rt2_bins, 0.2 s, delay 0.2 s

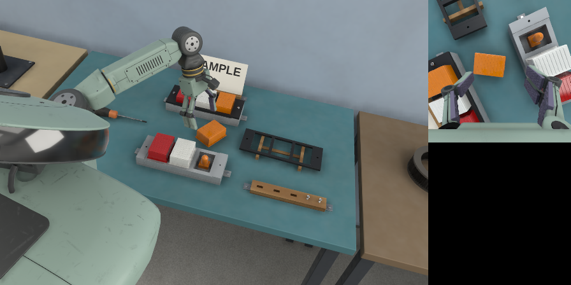R 781 16 98, -5 -30 -95, -98 21 -2, 98. Base. Camera -64 -344 894, 67 25 -70, 43 -90 10

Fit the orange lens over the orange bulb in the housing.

0 130 124 119 126 129 126 46 128 128 128
